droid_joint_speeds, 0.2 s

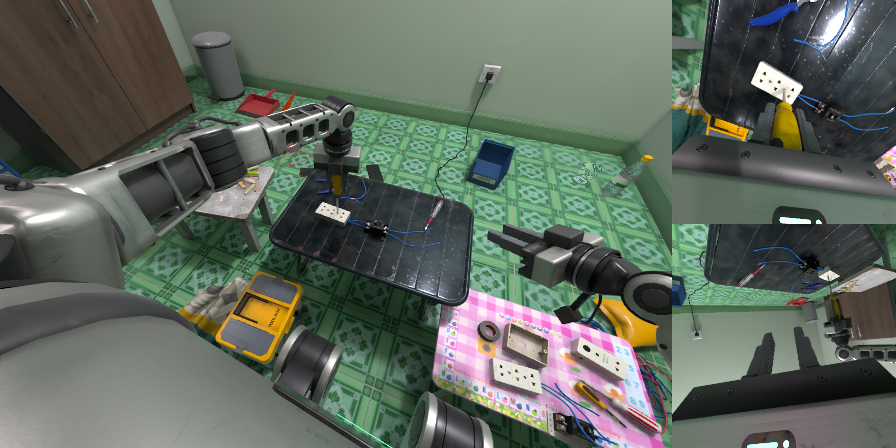R joints 20 39 -29 106 67 -43 -25, 510 -117 506, 57 68 -46, -77 64 0, 28. L joints 65 26 -66 47 65 -83 -145, 580 264 412, 0 0 -100, 30 -95 0, 27. Torso joints 21. Base. Head 26 51. Camera 108 34 889, 57 28 -77, 45 -90 0

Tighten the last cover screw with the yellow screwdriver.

[0.00, 0.00, 0.00, 0.00, 0.00, 0.00, 0.00, 0.74, 0.00, 0.01, 0.00, 0.02, 0.00, 0.00, -0.07, 1.00, 0.000, 0.000, 0.000, 0.00, 0.00, 0.00]
